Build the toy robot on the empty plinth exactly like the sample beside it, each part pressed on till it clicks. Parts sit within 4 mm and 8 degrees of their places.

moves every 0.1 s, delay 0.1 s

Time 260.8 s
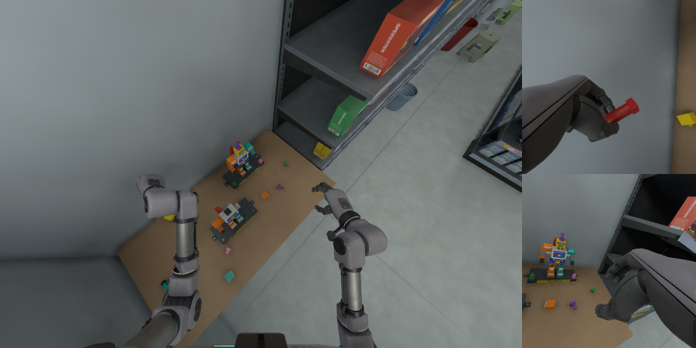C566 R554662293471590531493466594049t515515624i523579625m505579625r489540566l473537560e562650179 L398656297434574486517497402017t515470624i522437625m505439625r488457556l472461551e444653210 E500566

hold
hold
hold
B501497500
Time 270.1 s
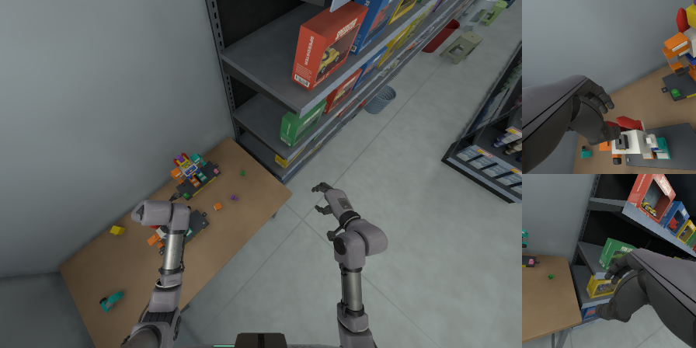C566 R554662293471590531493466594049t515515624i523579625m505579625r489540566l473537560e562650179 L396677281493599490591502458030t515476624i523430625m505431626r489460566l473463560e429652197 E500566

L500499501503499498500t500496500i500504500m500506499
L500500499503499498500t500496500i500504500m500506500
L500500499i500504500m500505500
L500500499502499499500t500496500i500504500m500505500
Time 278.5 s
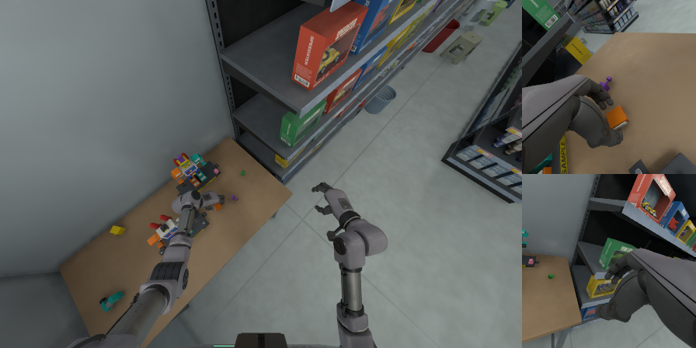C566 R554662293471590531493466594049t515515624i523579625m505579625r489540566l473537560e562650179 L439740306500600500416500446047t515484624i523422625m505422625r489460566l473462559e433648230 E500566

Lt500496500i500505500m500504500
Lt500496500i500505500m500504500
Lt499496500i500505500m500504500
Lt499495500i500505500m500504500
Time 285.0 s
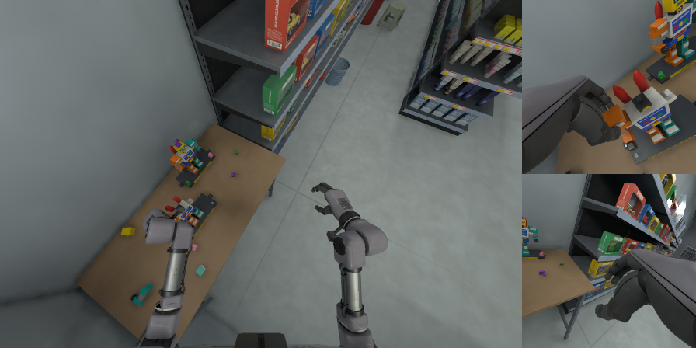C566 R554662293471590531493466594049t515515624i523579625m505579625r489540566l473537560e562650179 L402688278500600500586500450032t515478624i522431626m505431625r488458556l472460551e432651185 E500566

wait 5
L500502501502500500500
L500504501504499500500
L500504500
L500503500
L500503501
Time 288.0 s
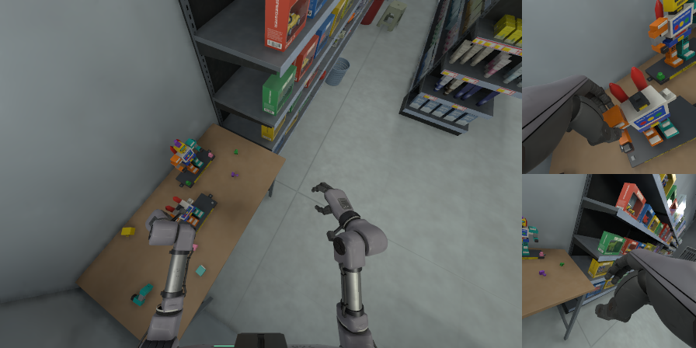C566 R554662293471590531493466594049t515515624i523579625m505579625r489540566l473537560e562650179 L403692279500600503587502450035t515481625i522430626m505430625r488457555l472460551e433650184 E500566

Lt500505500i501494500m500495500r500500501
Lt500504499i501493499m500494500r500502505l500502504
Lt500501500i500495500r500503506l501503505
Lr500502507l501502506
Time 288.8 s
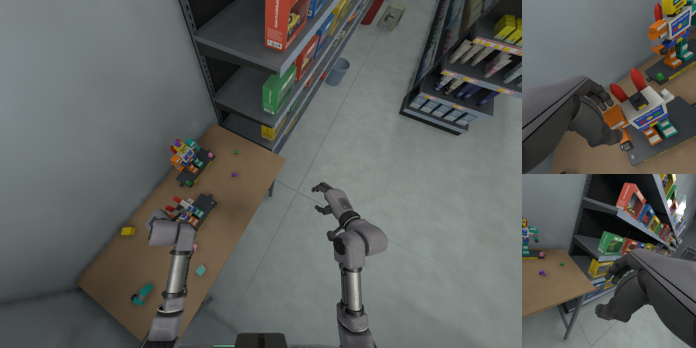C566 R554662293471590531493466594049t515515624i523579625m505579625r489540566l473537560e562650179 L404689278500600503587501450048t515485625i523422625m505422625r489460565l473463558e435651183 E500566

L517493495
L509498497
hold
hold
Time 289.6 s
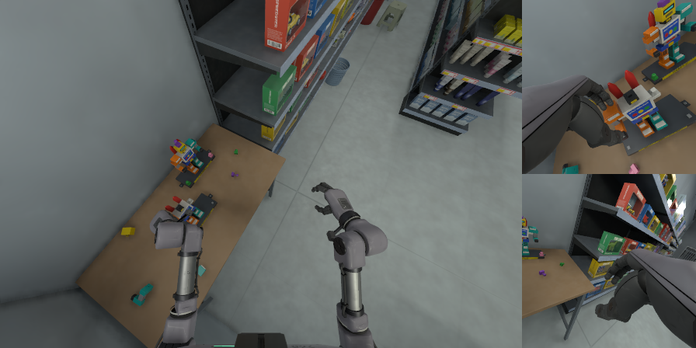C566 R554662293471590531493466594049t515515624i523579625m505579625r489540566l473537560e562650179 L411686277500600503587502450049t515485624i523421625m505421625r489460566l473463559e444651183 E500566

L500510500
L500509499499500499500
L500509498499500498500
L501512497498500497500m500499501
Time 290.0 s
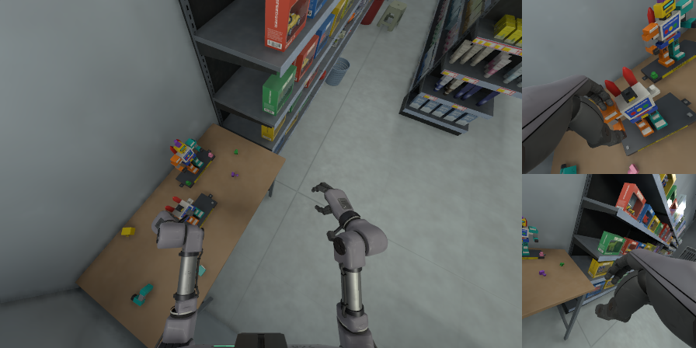C566 R554662293471590531493465594049t515515624i523579625m505579625r489540566l473537560e562650178 L410689277500600503587501450048t515485624i523422625m505422624r489460566l473463559e444651182 E500566

L502515496497500497500
L503517495496500496500m500498502
L504520495i500498501
L504522494495500495500i500497501m500496502
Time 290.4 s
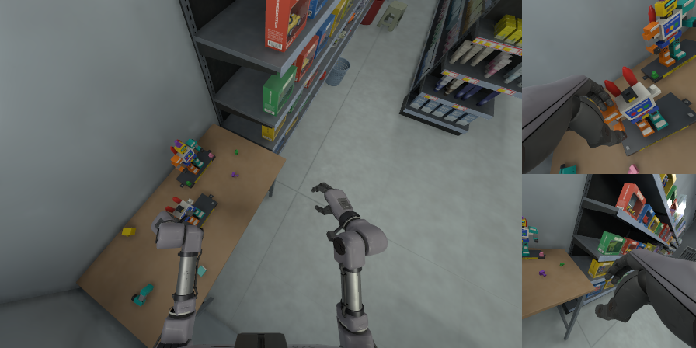C566 R554663293471590531493465594049t515515624i523579625m505579625r489540566l473537560e562650178 L410690277501600503587501450046t515485624i523424624m505424624r489460566l473463559e443651182 E500566

Li500496502m500495503
Li500494502m500494503
L507516495497500497500m500493504
L506509497498501498500i501493503m500492504
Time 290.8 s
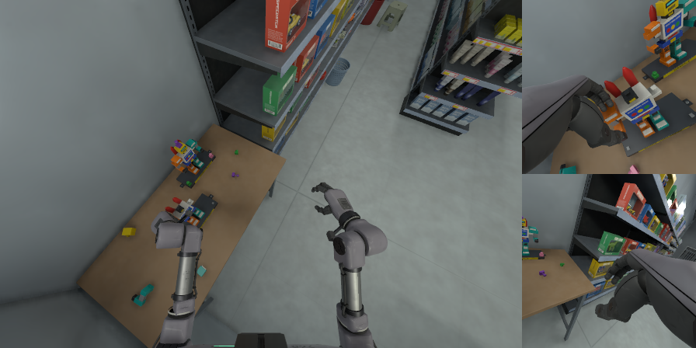C566 R554663293471590531493465594049t515515624i523579625m505579625r489540566l473537560e562650178 L410690277500600503587501451046t515485624i523424624m505424624r489460566l473463559e443651182 E500566

L505503499499501499500i501493502m500492503
L503497500499500499500i501494501
L502493501500500499500
L501490500i500502499m500496501
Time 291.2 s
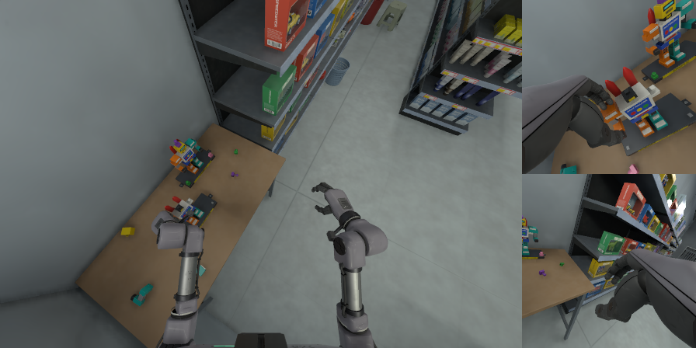C566 R554662293471590531493466594049t515515624i523579625m505579625r489540566l473537560e562650179 L411688277500600504587502450053t515485624i524417626m505417627r489460566l473463559e445651182 E500566

L500493500i500504499m500503499
Lm500504498
L500500500m500504499
Lm500502499
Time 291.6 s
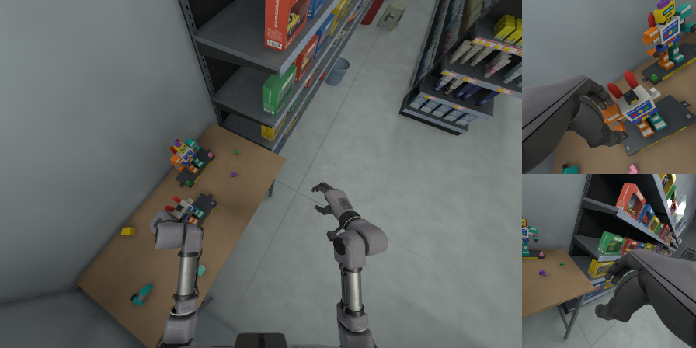C566 R554662293471590531493466594049t515515624i523579625m505579625r489540566l473537560e562650179 L411686277500600504587502450050t515486624i523421625m505421626r489460566l473463559e444651182 E500566

hold
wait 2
L499493494491509500500t500497500i500503500m500502500
L498487488482519500500t501488498i500506499m500505499r500500499l500500499
L497487484478524500500t500499500i500501500m500501500r500499500l500500501
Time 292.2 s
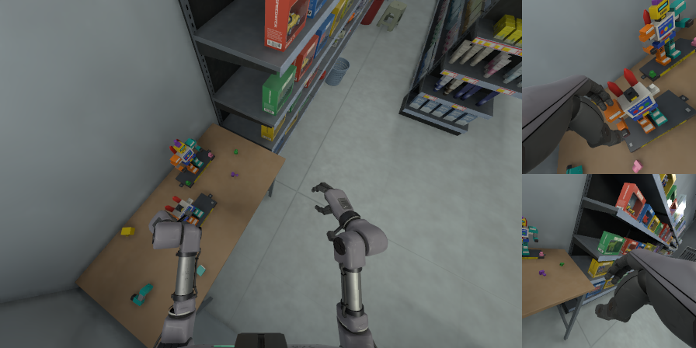C566 R554662293471590531493466594049t515515624i523579625m505579625r489540566l473537560e562650179 L410683274500600491580495440043t515482624i523424625m505423625r489460566l473463559e441651184 E500566

L496494483478524499500t500495500i500503500m500503500r500499500l500500501
L496499481479524498500t499504501i500499501m500499501r500500501
L493501480479525497500
L492502478480525497500i500499500
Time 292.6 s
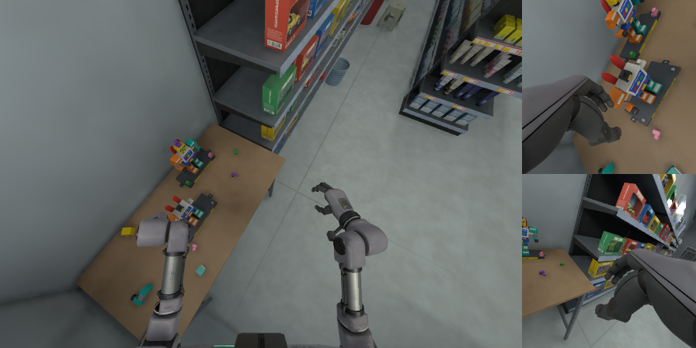C566 R554662293471590531493466594049t515515624i523579625m505579625r489540566l473537560e562650179 L408682265494593463554472421042t515481625i523424626m505424625r489460566l473463560e430650185 E500566

L491502478481525496500
L491503477481525495500
L489503477481525494500
L488504476481525493500
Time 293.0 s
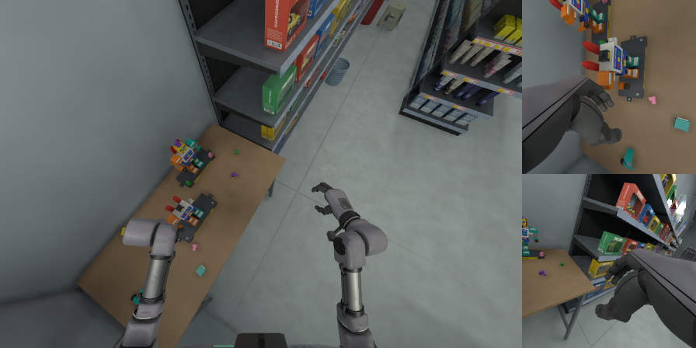C566 R554662293471590531493466594049t515515624i523579625m505579625r489540566l473537560e562650179 L404682255482580443521447418043t515482625i523424625m505424626r489460566l473463560e416646183 E500566

L487504475482525492500
L486505475483526491500
L485506476485525490500
L483507476485525488500
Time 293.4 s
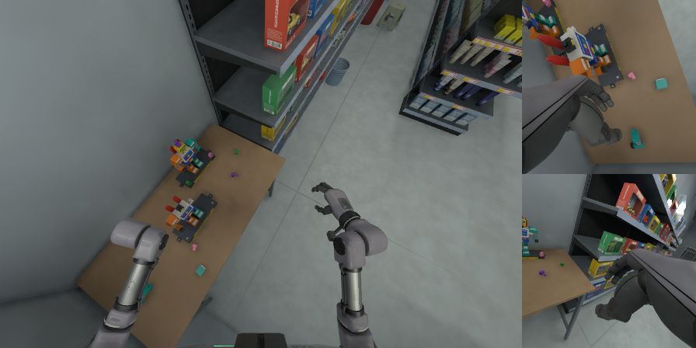C566 R554662293471590531493466594049t515515624i523579625m505579625r489540566l473537560e562650179 L398684244467568434485428432043t515482625i523424625m505424626r489460566l473463560e400638180 E500566

L482508474485525487500
L482509475486525485500
L483510476487524484500
L481512476488524483500
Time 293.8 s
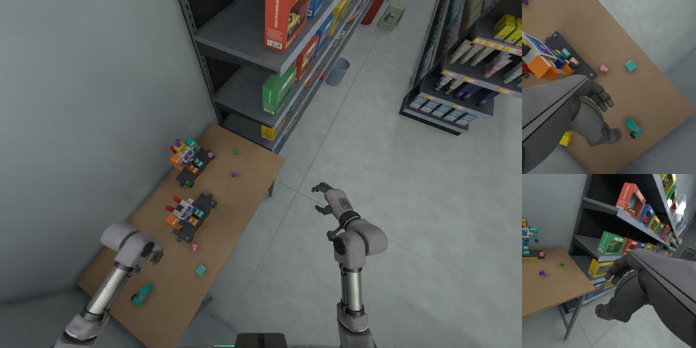C566 R554662293471590531493466594049t515515624i523579625m505579625r489540566l473537560e562650179 L391687235457562434454423456043t515482625i523424625m505424626r489460566l473463560e387627179 E500566

L480514476489523482500
L480515476491523480500
L481517478492523479500
L481519479494522479500
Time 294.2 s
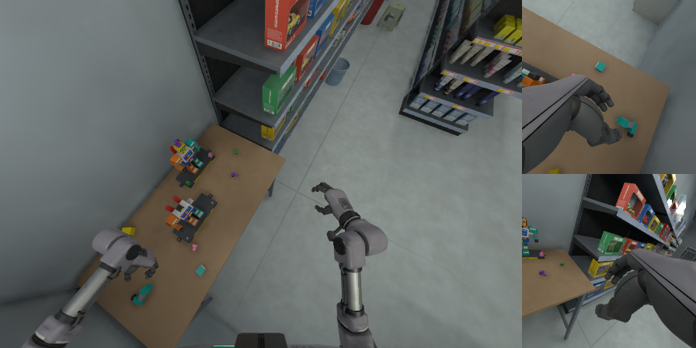C566 R554662293471590531493466594049t515515624i523579625m505579625r489540566l473537560e562650179 L381694224453566441422438493043t515482625i523424625m505424626r489460566l473463560e377615180 E500566

L482522479495521477500
L480523480497521476500
L481526482498520474500
L482530483500519474500
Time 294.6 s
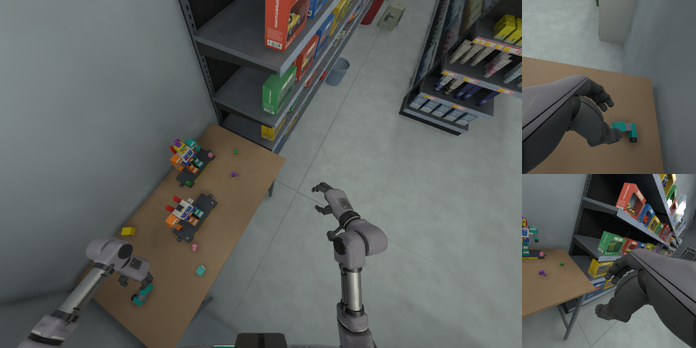C566 R554662293471590531493466594049t515515624i523579625m505579625r489540566l473537560e562650179 L374702217459576449409463518043t515482625i523424625m505424626r489460566l473463560e377616180 E500566

L484535485502518474500
L487539488504515478500
L490543491504512481500
L495534495503507489500
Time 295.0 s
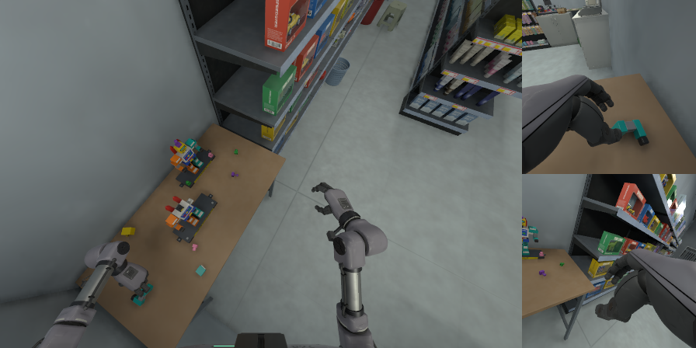C566 R554662293471590531493466594049t515515624i523579625m505579625r489540566l473537560e562650179 L369718211478589459408495538043t515482625i523424625m505424626r489460566l473463560e384626185 E500566

L499522499501504496500
L499510500
hold
hold
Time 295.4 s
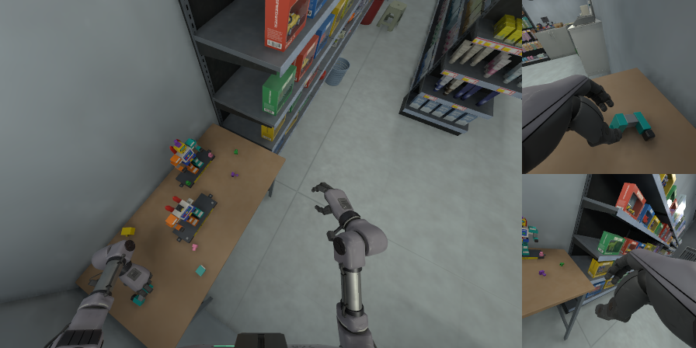C566 R554662293471590531493465594049t515515624i523579625m505579625r489540566l473537560e562650179 L368726210483590461410501543043t515482625i523424625m505424626r489460566l473463560e391634192 E500566

L500500500500500500500
hold
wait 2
L499514496
L499527493t500497500i500502500m500502500
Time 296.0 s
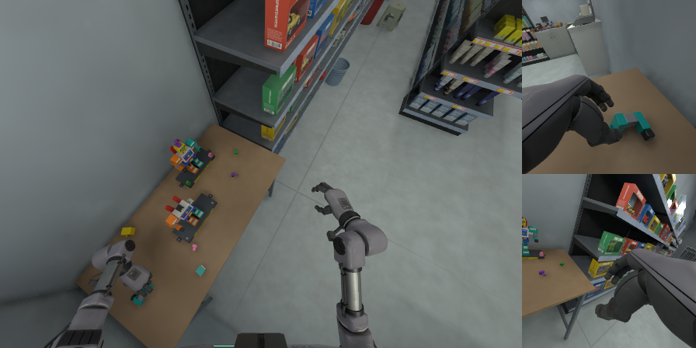C566 R554662293471590531493466594049t515515624i523579625m505579625r489540566l473537560e562650179 L368726210483590461410501543043t515482625i523424625m505424626r489460566l473463560e391634192 E500566

L501528494501500500500t500494500i500505500m500505500
L500521498m500505500
L499511499500500501500t500495500i500505500m500505500
Lt500495500i500505500m500505500
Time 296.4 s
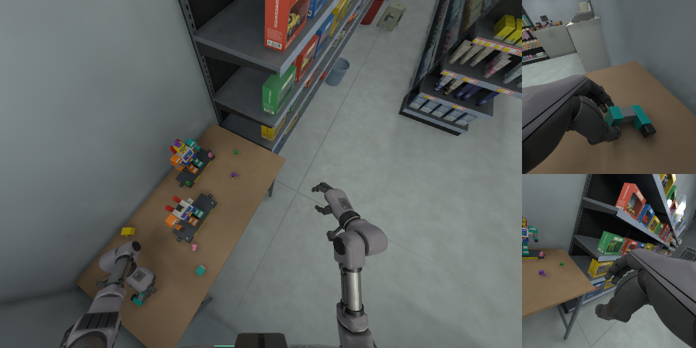C566 R554662293471590531493466594049t515515624i523579625m505579625r489540566l473537560e562650179 L368737208483591462410501543033t515477625i523429625m505428626r489460566l473463560e398640202 E500566

Lt500495500i500505500m500505500
Lt500495500i500505500m500506500
Lt500500499i500503500m500506500
Lt500495499m500502499r500500499l500500499
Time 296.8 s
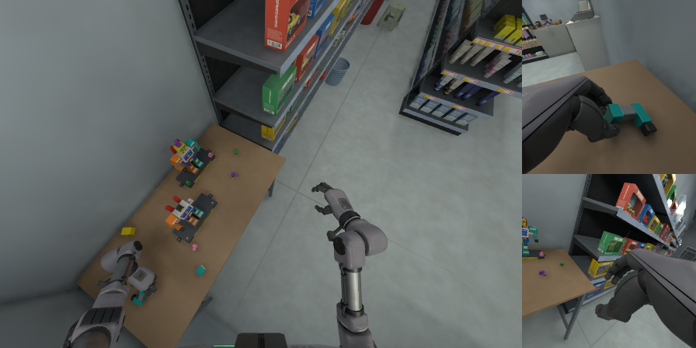C566 R554662293471590531493466594049t515515624i523579625m505579625r489540566l473537560e562650179 L368737208482591461410501543025t515474625i522433626m505433626r489460566l473463560e398640202 E500566

Lt501489497i500504499m500503498r500500497l500500498
L500498500t502483495i500505498m500504497l500500497
L500489501t502484496i500506498m500506497r500500497
L501478502501498501500i499508497m500508497r500500497l500500498
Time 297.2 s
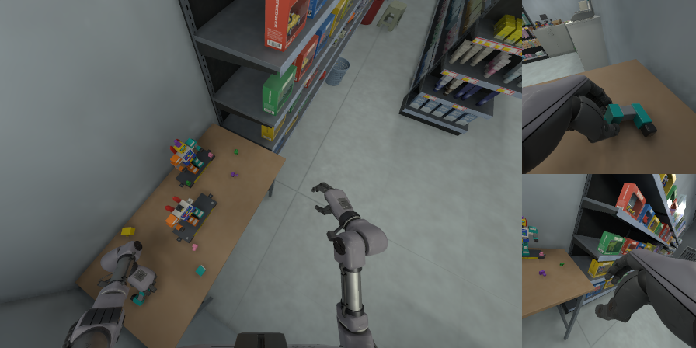C566 R554662293471590531493466594049t515515624i523579625m505579625r489540566l473537560e562650179 L368736208482591461410501543023t515472624i522433625m505433625r489460564l473462557e397639200 E500566

L506466510502493504500i499509498r500500497l500500498
L514460520503487506500i499508498r500500497l500500498
L522460530503482508500
L526463534504478510500t501485496m500507498r500499497l500499498
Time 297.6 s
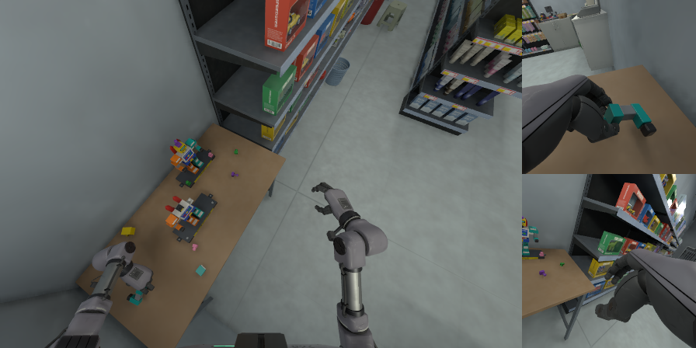C566 R554662293471590531493466594049t515515624i523579625m505579625r489540566l473537560e562650179 L370725212481591462406494535023t515472624i522434625m505434625r489460560l473462555e389632188 E500566

L527467535504476511500
L528468537505475511500
L529470539505475511500r500499498l500499498
L530471539505475511500
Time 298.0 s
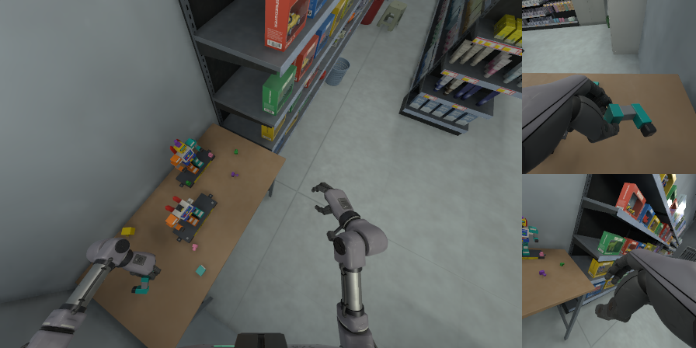C566 R554662293471590531493466594049t515515624i523579625m505579625r489540566l473537560e562650179 L381711226478590461403478503023t515472624i522434625m505434625r488459557l473462553e379620183 E500566

L530474539505474511500
L529476540506474512500
L530478542506474513500t502485496r500499500l500499499
L531480543506473513500
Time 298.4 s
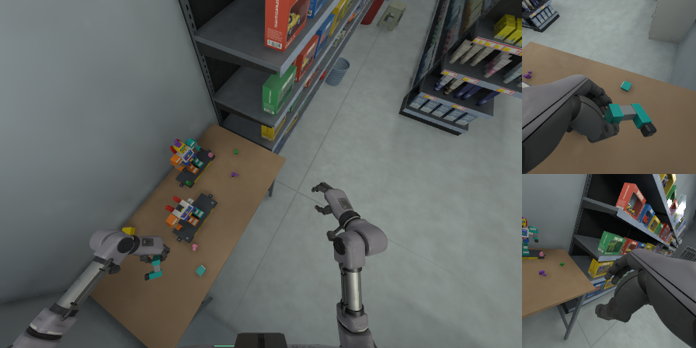C566 R554662293471590531493466594049t515515624i523579625m505579625r489540566l473537560e562650179 L395698245477588459416461463023t515472624i522434625m505434625r488458556l472461552e378618183 E500566

L532484543506473513500
L530487541505474513500
L525491534504478511500
L518496525503484508500
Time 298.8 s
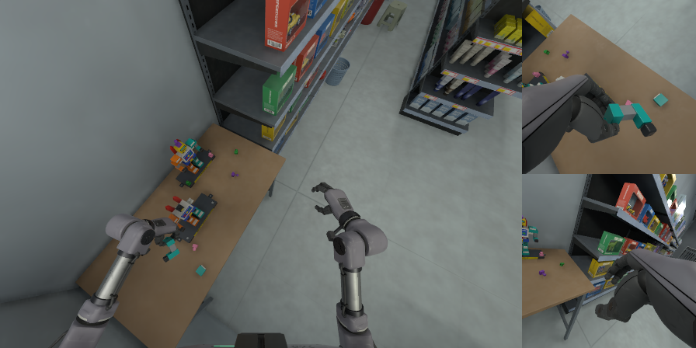C566 R554662293471591531493466594049t515515624i523579625m505579625r489540566l473537560e562650179 L408692262477588458444452433023t515472624i522434625m505434625r488457556l472460551e401640188 E500566

L514499520503487507500
L514499519502488507500
L510499512501493504500
hold
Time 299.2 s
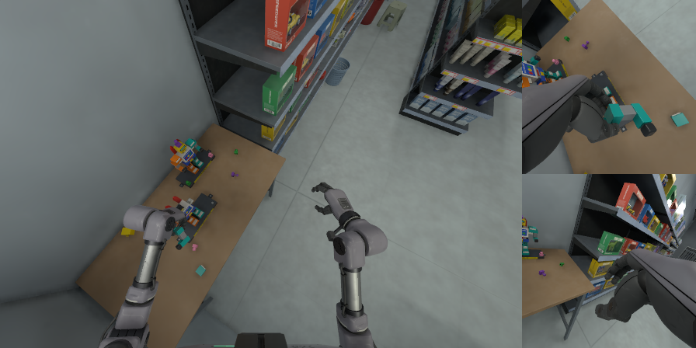C566 R554662293471590531493465594049t515515624i523579625m505579625r489540566l473537560e562650179 L413691269477587456460451423023t515472624i522434625m505434625r488457556l472460551e415648193 E500566

L499500500500500501500
hold
hold
B500499500
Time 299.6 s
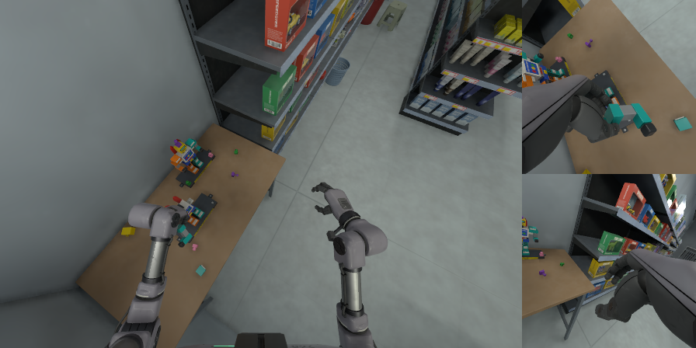C566 R554662293471590531493466594049t515515624i523579625m505579625r489540566l473537560e562650179 L414691271476587456463450421023t515472624i522434625m505434625r488457556l472460551e419649195 E500566

B496492501
B489480502
B484472503
B485474502
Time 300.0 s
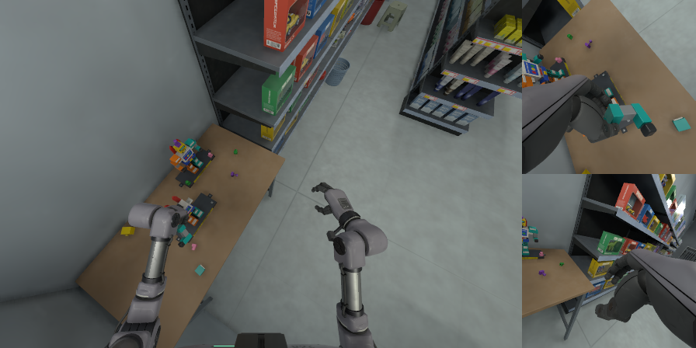C566 R554662293471590531493465594049t515515624i523579625m505579625r489540566l473537560e564650178 L414690271476587456463450421023t515472624i522434625m505434625r488457556l472460551e420649194 E500566

B492485501
hold
hold
L499500500
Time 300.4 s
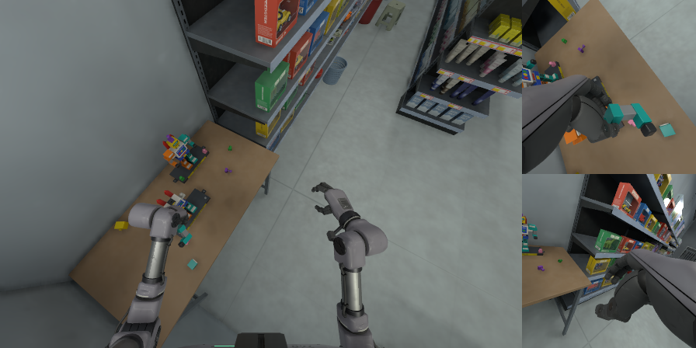C566 R554662293471590531493465594049t515515624i523579625m505579625r489540566l473537560e562650179 L414691271476587456463450421023t515472624i522434625m505434625r488457556l472460551e419649195 E500566

hold
hold
hold
L499481510502492505500
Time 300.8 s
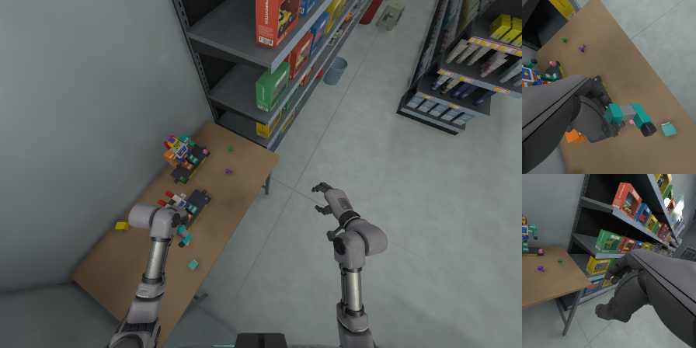C566 R554662293471590531493466594049t515515624i523579625m505579625r489540566l473537560e562650179 L414691270476587456463450421023t515472624i522434625m505434625r488457556l472460551e419649195 E500566

L499463520504484511500
L499458529505479515500
L498463531505477516500
L498472531506476517500
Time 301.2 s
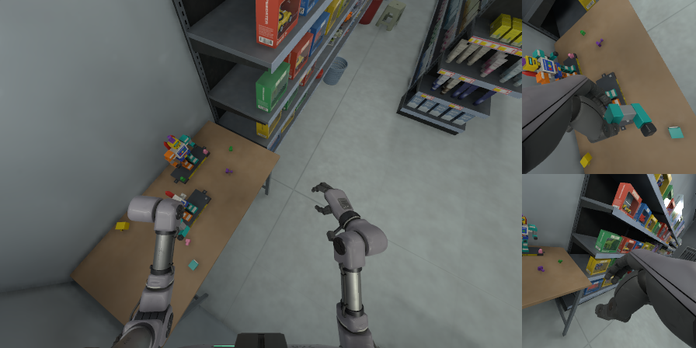C566 R554662293471590531493465594049t515515624i523579625m505579625r489540566l473537560e562650178 L413679277474586456485451414023t515472624i522434625m505434625r488457556l472460551e428652204 E500566

L498479531506475517500
L499486532506475518500
L498493532506475518500
L497501532506476518500
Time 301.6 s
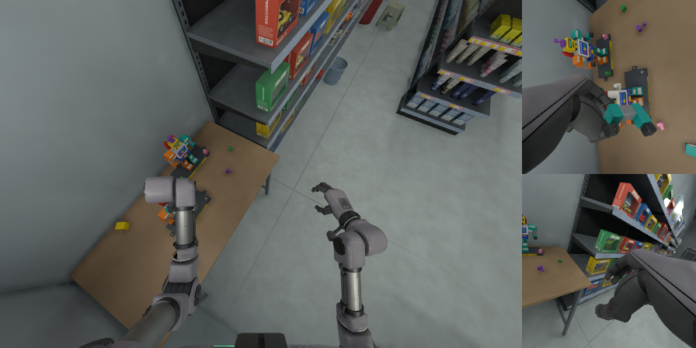C566 R554662293471590531493465594049t515515624i523579625m505579625r489540566l473537560e562650178 L412669292469583453532462413023t515472624i522434625m505434625r488457556l472460551e447651224 E500566

L497508533506476518500
L498516533506476518500
L498521531506477517500
L498524525505481514500
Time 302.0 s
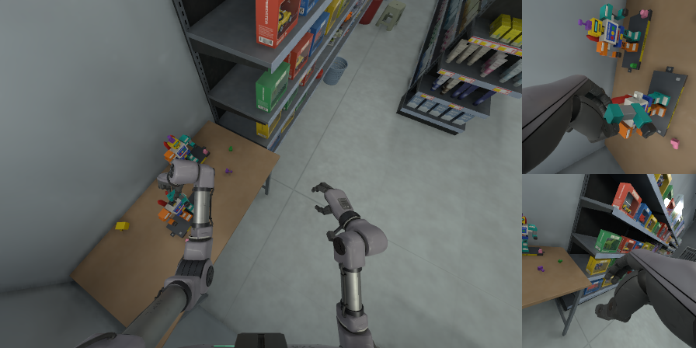C566 R554662293471590531493465594049t515515624i523579625m505579625r489540566l473537560e562650178 L411674305467579448568481429023t515472624i522434625m505434625r488457556l472460551e452646236 E500566

L498523518504486510500
L499522515504489508500
L499522514504490507500
L498525509503492505500
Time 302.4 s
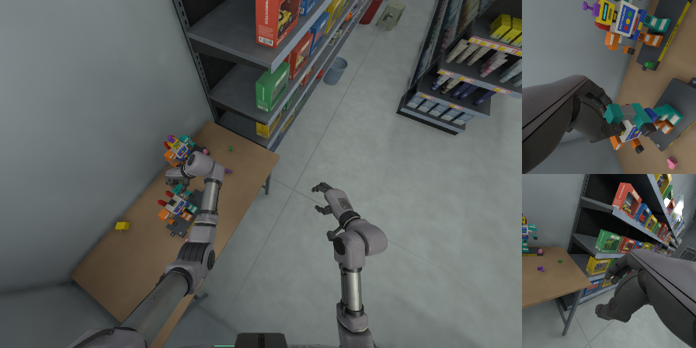C566 R554662293471590531493465594049t515515624i523579625m505579625r489540566l473537560e562650179 L410682312467577445581494442023t515472624i522434625m505434625r488457556l472460551e452643243 E500566

L498526503501496503500
L498522499500498501500
L499513500
L499505500501500500500
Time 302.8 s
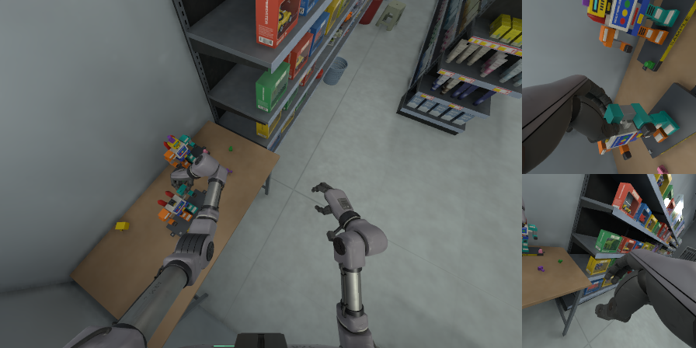C566 R554662293471590531493466594049t515515624i523579625m505579625r489540566l473537560e562650179 L410692314467576444586499449023t515472624i522434625m505434625r488457556l472460551e452640249 E500566

hold
hold
hold
hold
hold
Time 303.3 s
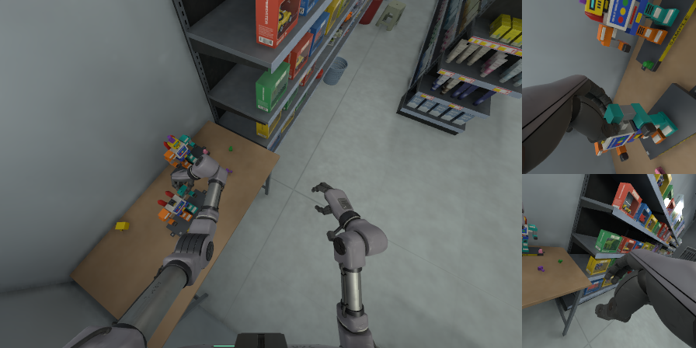C566 R554662293471590531493466594049t515515624i523579625m505579625r489540566l473537560e562650179 L410693314467576444586500449023t515472624i522434625m505434625r488457556l472460551e452640248 E500566

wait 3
L498502497501501499500
L496503494502501498500
L497504495
L499503498500500499500
L500503501
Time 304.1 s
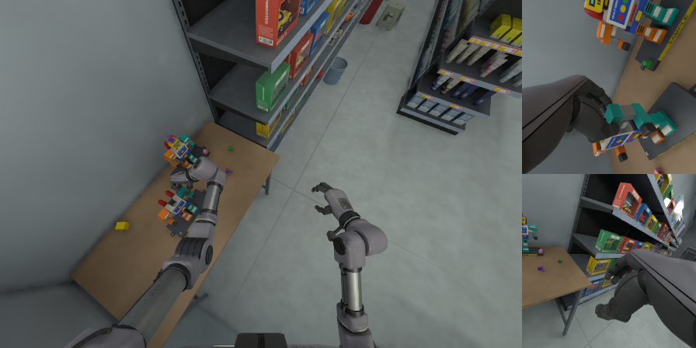C566 R554662293471590531493466594049t515515624i523579625m505579625r489540566l473537560e562650179 L409695312468578446586499448023t515472624i522434625m505434625r488457556l472460551e451642246 E500566

L500503500
L500504500
L500504500
L500503500
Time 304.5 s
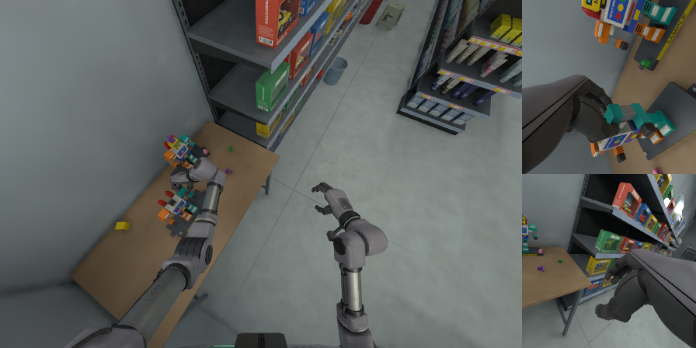C566 R554662293471590531493466594049t515515624i523579625m505579625r489540566l473537560e562650179 L409696312468578446586499448023t515472624i522434625m505434625r488457556l472460551e451642246 E500566

hold
L500501500
hold
hold
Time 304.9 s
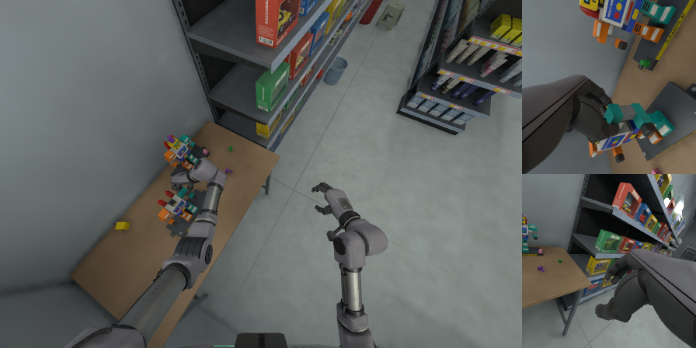C566 R554662293471590531493466594049t515515624i523579625m505579625r489540566l473537560e562650179 L409697312468578446586499448023t515472624i522434625m505434625r488457556l472460551e451642246 E500566

hold
hold
Lt501493499i500504499m500503499
Lt501500500i500501500m500501500
Lt500501500i500499500m500499500
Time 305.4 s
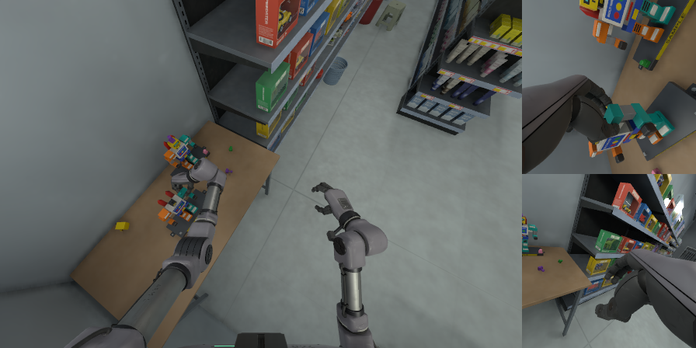C566 R554662293471590531493466594049t515515624i523579625m505579625r489540566l473537560e562650179 L408697312468578446586499448025t515474625i522434625m505434625r488457556l472460551e451642246 E500566

hold
Li500499500m500498500
Lt500501500i500498500
Lt500504500i500495500m500496500
hold
Li500498500m500497500r500501503l500501503
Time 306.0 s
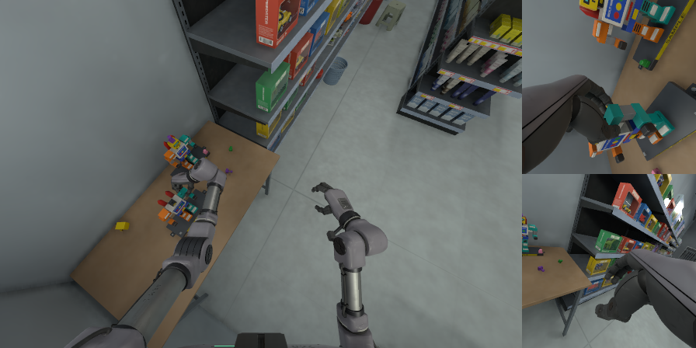C566 R554662293471590531493466594049t515515624i523579625m505579625r489540566l473537560e562650179 L409697312468578446586499448033t515477625i523429625m505429625r488457556l472460551e451642246 E500566

Lr500502506l501502505
L500494500t500502500i500498500m500498500r500503507l501502506
L500485500t500503500m500497500r500501506l500501505
L503478495i500498500m500498500
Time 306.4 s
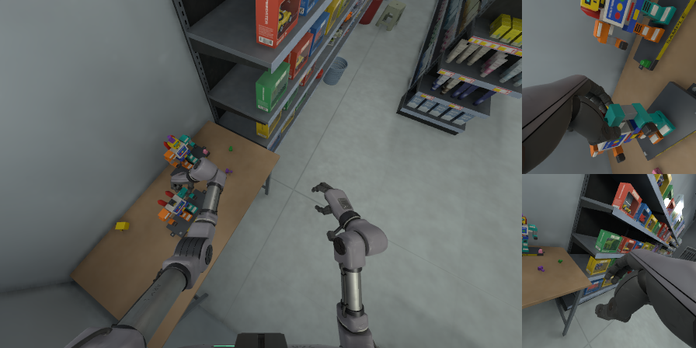C566 R554662293471590531493466594049t515515624i523579625m505579625r489540566l473537560e562650179 L408694312468578446585499448038t515479624i523427625m505427625r489460563l473462557e451642246 E500566

L507477487i500499500r500500502l500500502
L509482482r500500502
L509489483
L506495488
